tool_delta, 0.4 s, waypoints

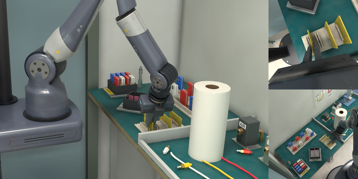R 80 638 1438, -13 89 44, 96 0 29, 12. Base. Camera 677, 1 34 94, 100 -3 0

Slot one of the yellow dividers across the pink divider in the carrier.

R500500500500500500496 B500500500
